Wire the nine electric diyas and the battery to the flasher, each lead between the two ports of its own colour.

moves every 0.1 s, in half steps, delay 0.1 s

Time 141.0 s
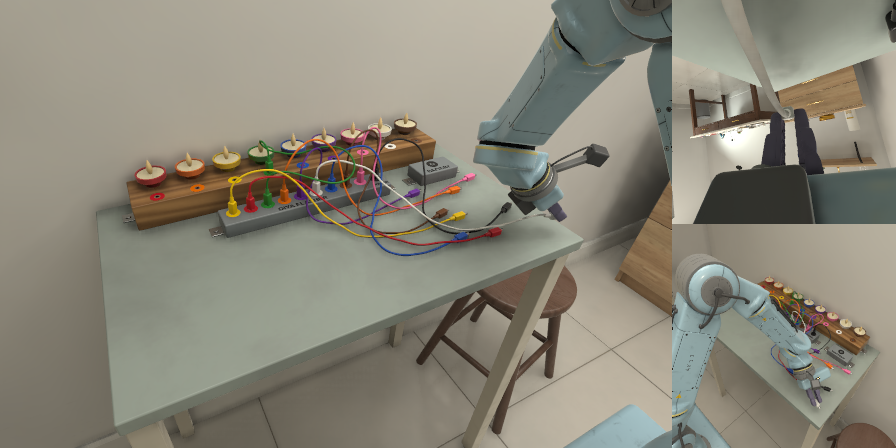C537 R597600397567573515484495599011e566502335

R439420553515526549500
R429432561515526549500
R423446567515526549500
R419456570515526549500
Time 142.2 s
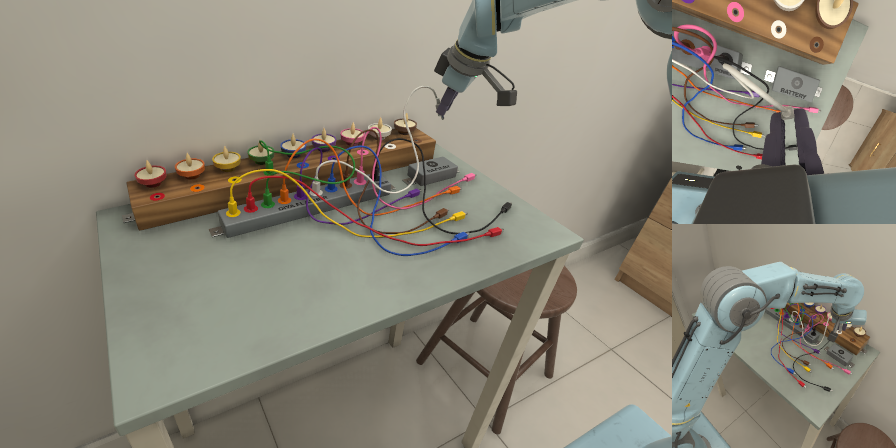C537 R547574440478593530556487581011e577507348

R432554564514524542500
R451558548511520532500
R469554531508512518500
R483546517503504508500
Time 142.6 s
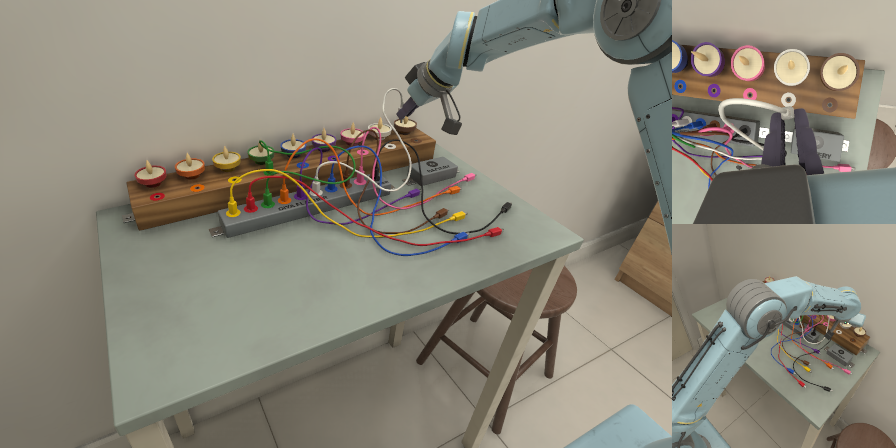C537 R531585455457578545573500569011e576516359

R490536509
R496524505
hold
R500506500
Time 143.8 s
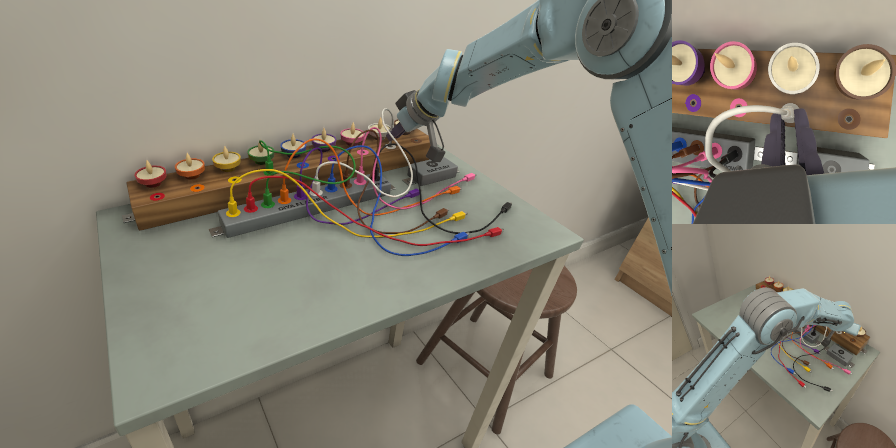C537 R529596456457577547573500568011e577520363

R500520500
R500524500
R500532500
R500538500498500499500
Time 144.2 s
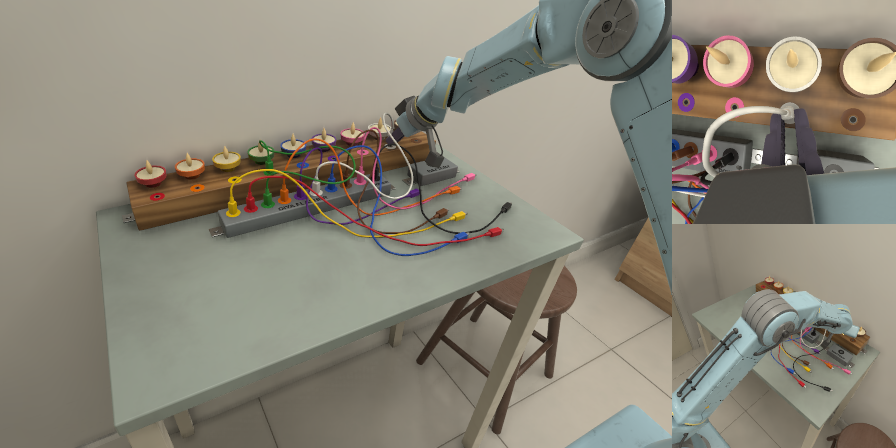C537 R529598456456576548573499568011e578521364

R500536500
R500528500
R500514500
R500500500e479498492
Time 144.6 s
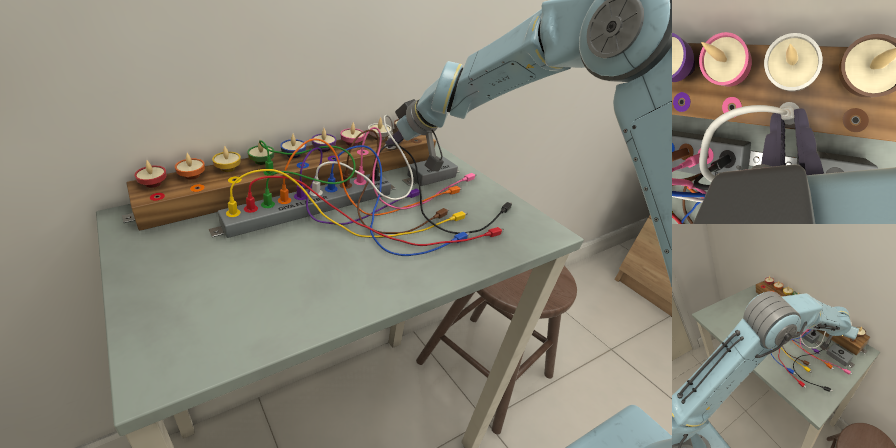C537 R530599456456575549573499568010e579521365

R500496500e481498493
Re493498497
hold
hold
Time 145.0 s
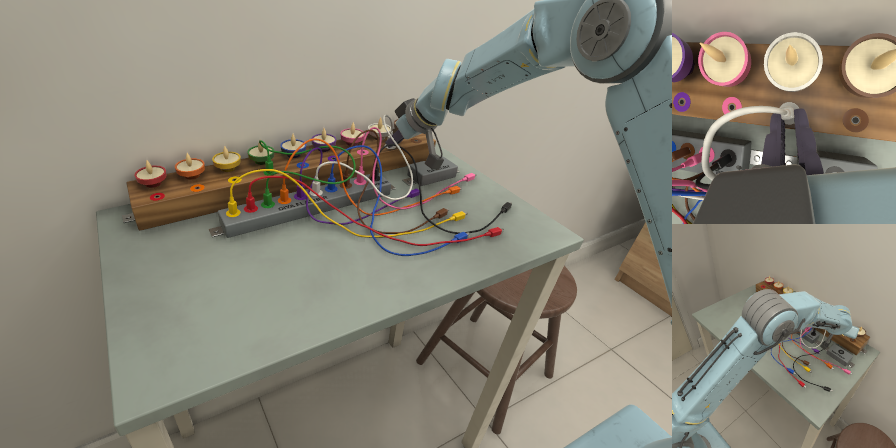C537 R529599456457577547573500568010e576521364

R500496500500500500510
R500496500500500500504
hold
hold
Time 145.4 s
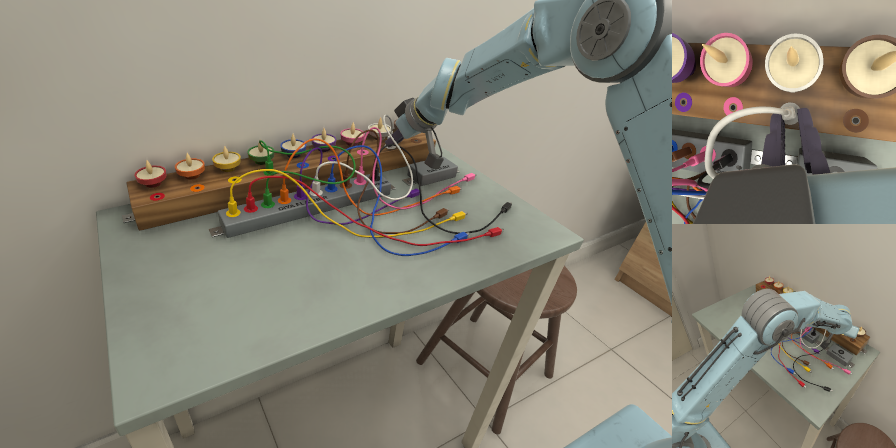C537 R529599456456577547573500568016e576521364

R501500498499500497500
R501498498489500489500
R500492496478500481500
R500484494472500474500
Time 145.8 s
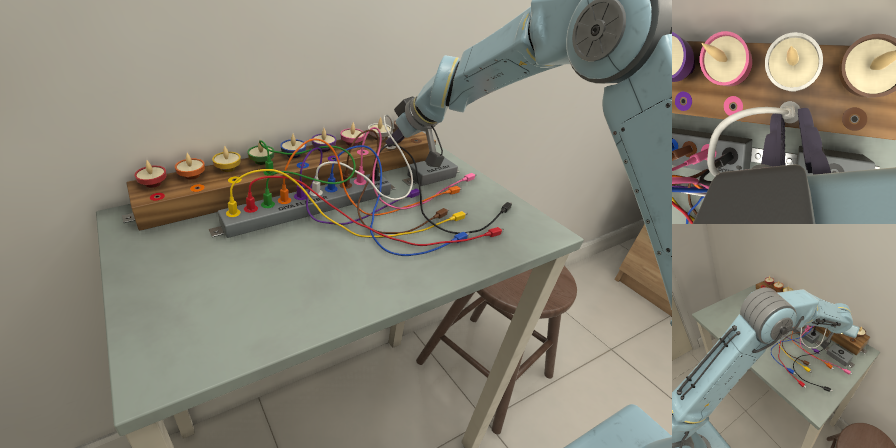C537 R530598456461582542573500568015e570522363

R505476491470502471500
R511462489472502472500
R513448484473500475503
R519436473483494478500
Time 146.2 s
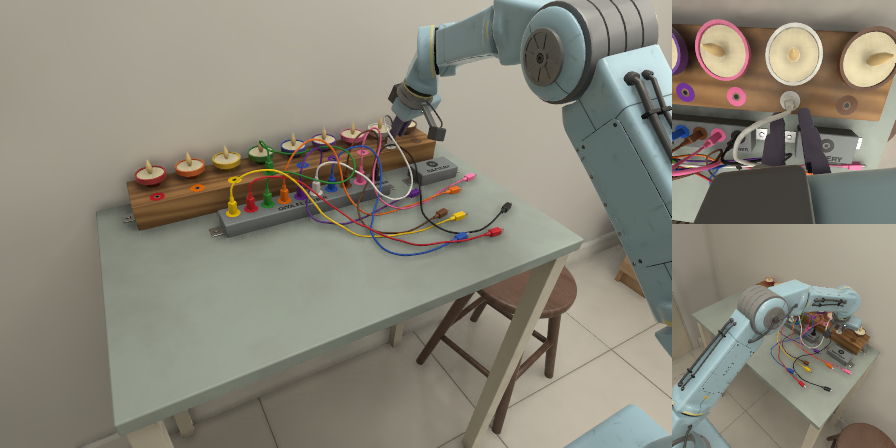C537 R531591454479595524574499568015e562527364

R527430459491486479500
R535436438493474474500
R542454426492466465500
R545470417491460458500
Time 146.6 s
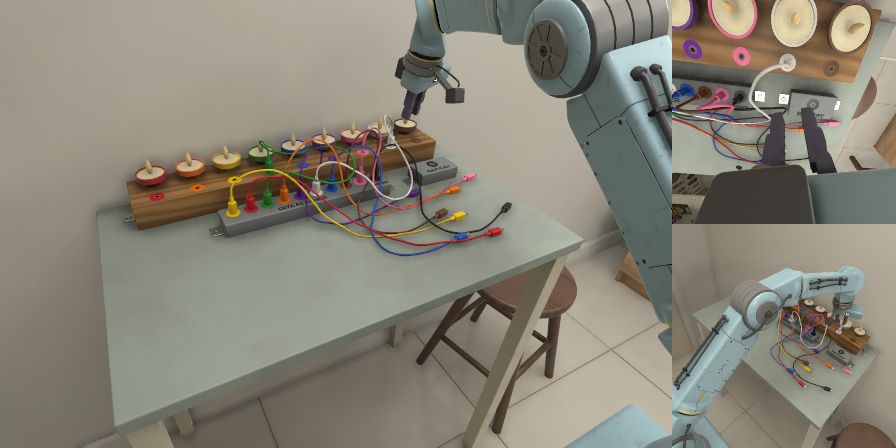C537 R536579445492598516566493575018e562521359

R546482410491460456500
R546494410491460458500
R544502410491460458500
R544512410491458458500
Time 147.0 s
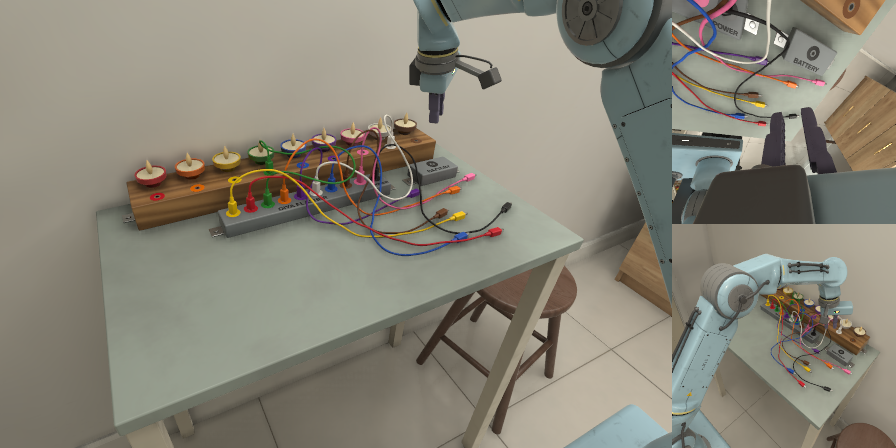C537 R547574425522597511534482592018e562507341

R542518409491460458500
R542528413490460455500
R539538416491460458500
R536552424491460458500
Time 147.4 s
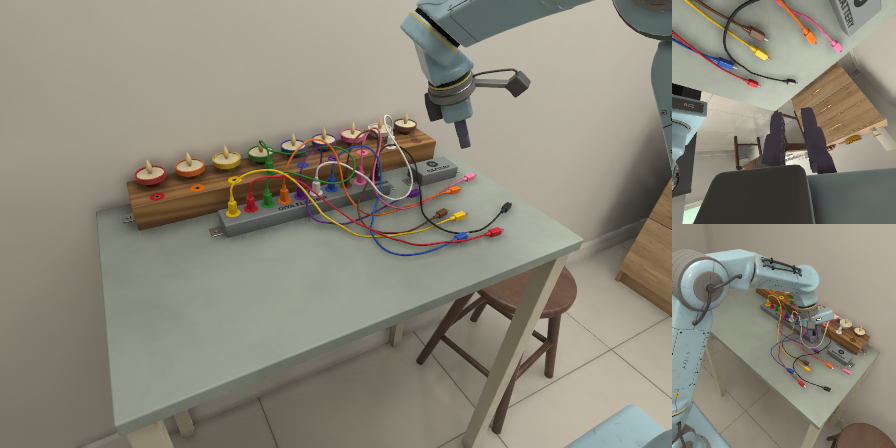C537 R557578406547587516499483598018e562500327

R534560434491460458500
R528574451491460458500e458512486
R524576466493464463500e447524499
R516568481493476474500
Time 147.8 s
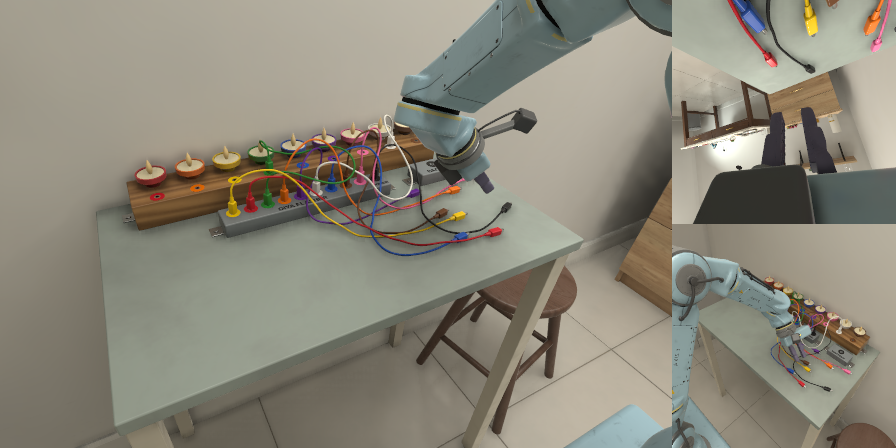C537 R564592393565570528466494594018e554502324

R512552492496486483500
R507538498
R503528499
R502514501
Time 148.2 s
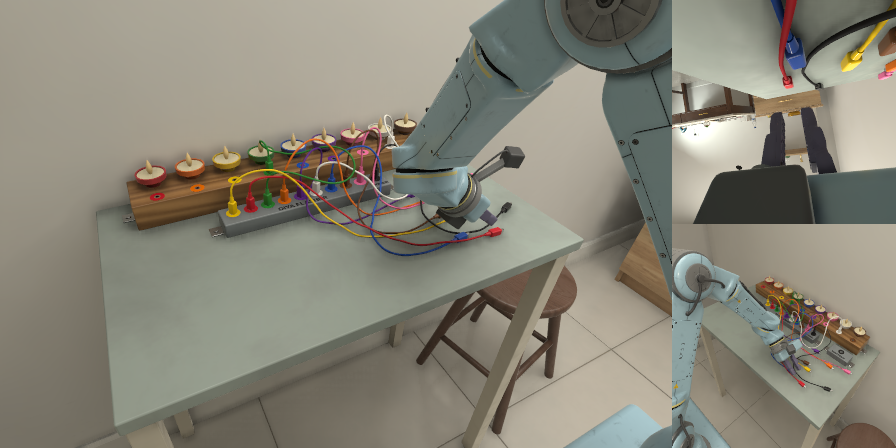C537 R566603391570564533457501590018e548507327

hold
hold
R515508506
R527516513499498502500
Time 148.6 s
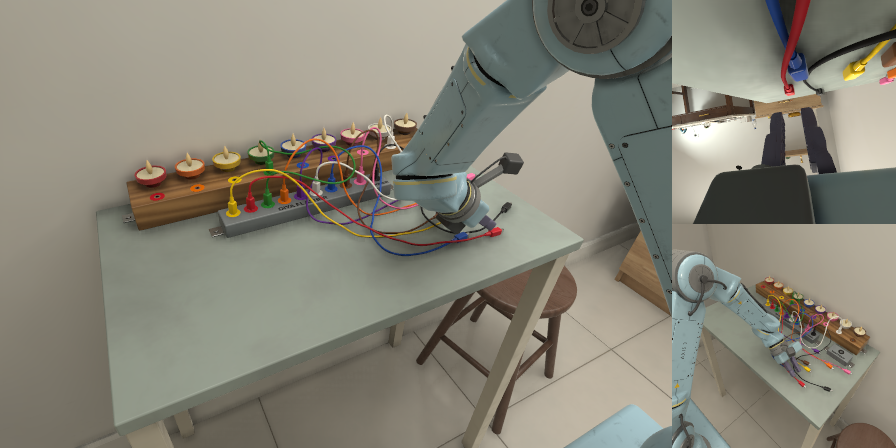C537 R566604392570564533457500590018e548507328

R530522516
R523522513
R518520509
R511518504
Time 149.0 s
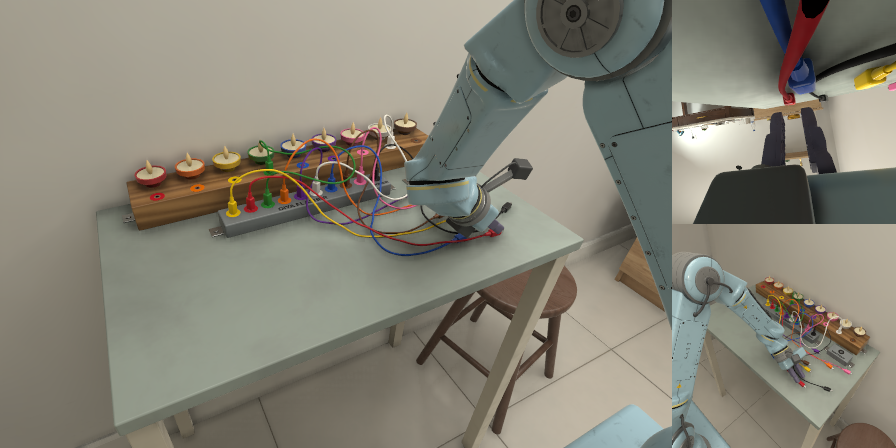C537 R572609395569565533456501590018e548509332

R506514502
R504510501498500499500
hold
R500502500
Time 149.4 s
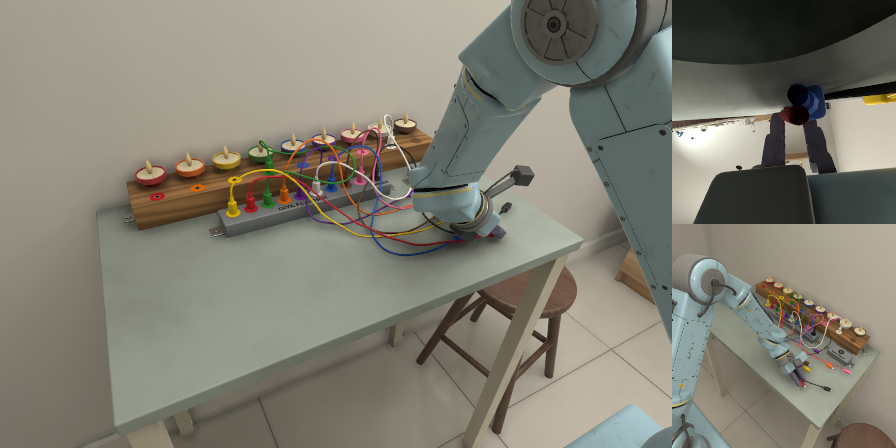C537 R574611395569565533456501590018e547511333

R500500500500500500482
hold
hold
hold
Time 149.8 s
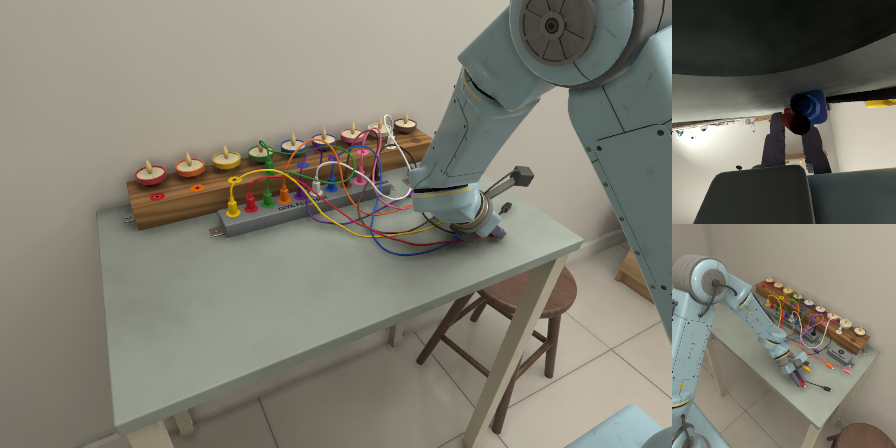C537 R573611395569565533456501590012e547511333

hold
hold
hold
hold
R497484501501500503500
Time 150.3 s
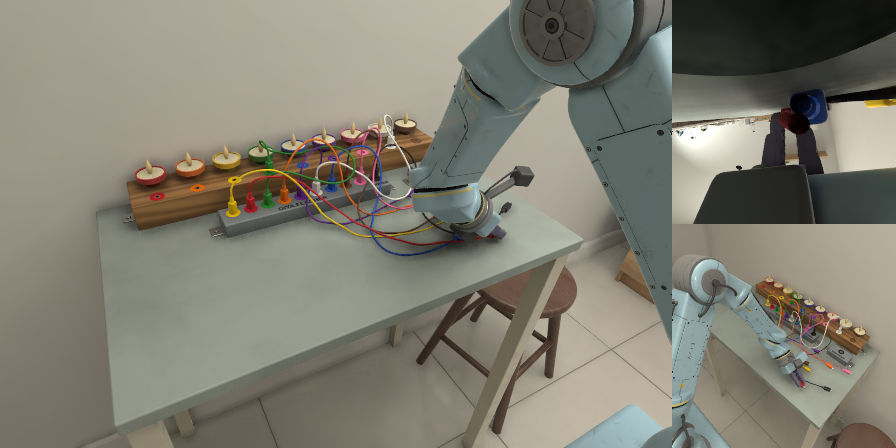C537 R573611395569565533456501590011e547511333

R494466500502502505500
R481446499502508511500
R461434500503514520500
R436424499506518530500
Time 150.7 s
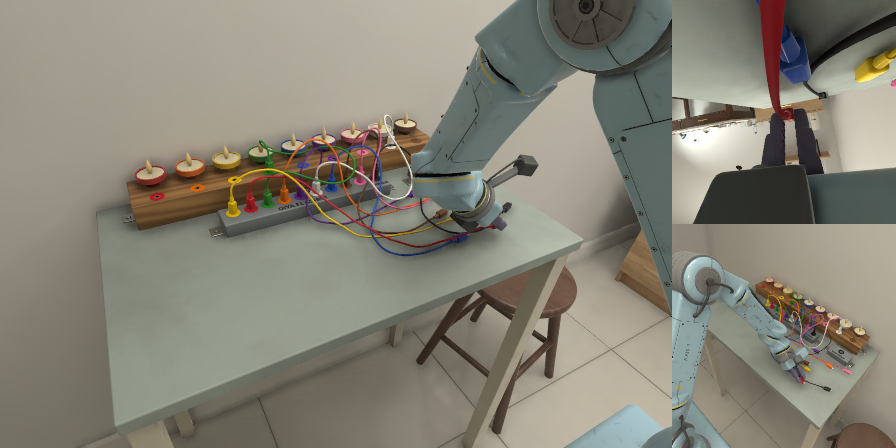C537 R570603395566569531460497592011e554504328

R413426498508522535500
R393432499507524537500
R387444499507522537500
R380452499506522539500
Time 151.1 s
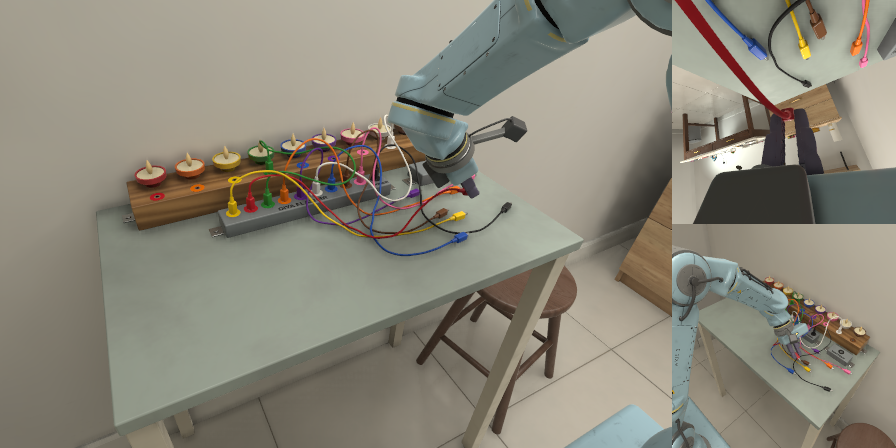C537 R550587395551582525478484596011e559500323

R378458500506524539500
R375466501506524539500
R371472501506524539500
R371478501506522539500
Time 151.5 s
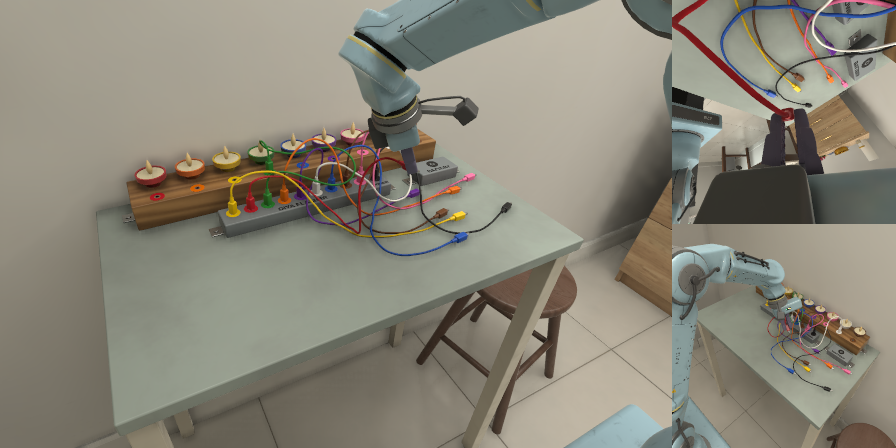C537 R527579395532592523498476597011e557501323

R373482502507522537500
R370484503509524538500
R367488504508524540500
R367492504508524540500
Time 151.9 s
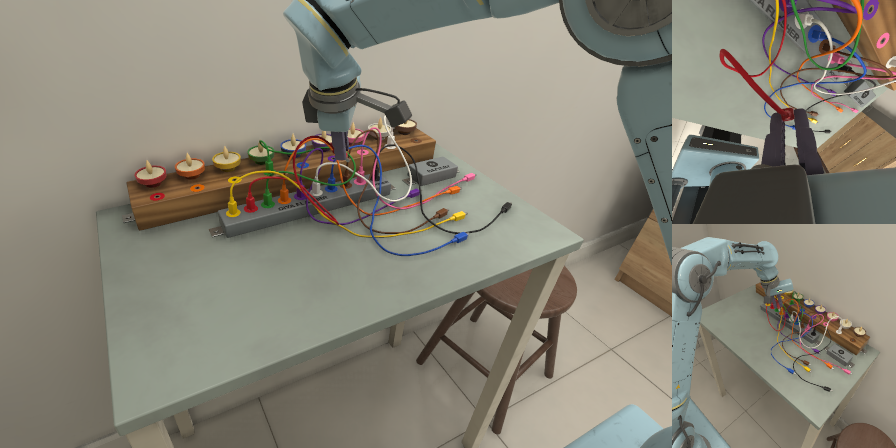C537 R495574395506597525526474593011e547507326

R371496506508524540500
R367500506508524540500
R369506507508522540500
R370512509509522538500
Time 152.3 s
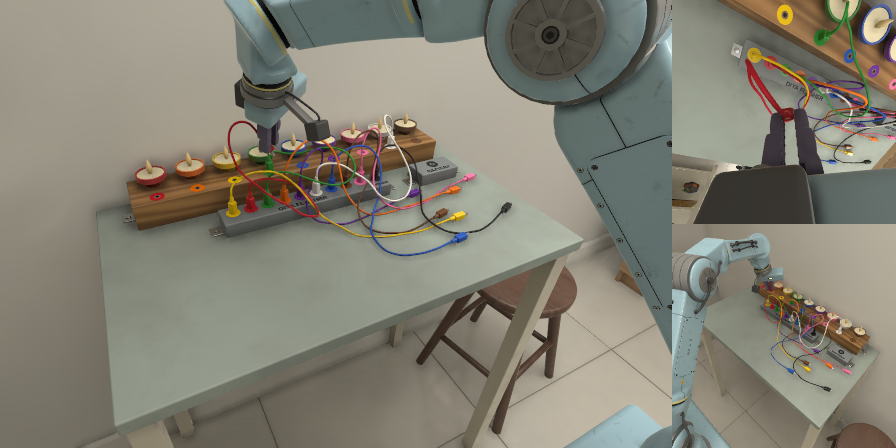C537 R470573396486594530546479587011e539513328

R372518510509524538500
R373528511508524540500
R377538512507522537500
R398546514507518533500
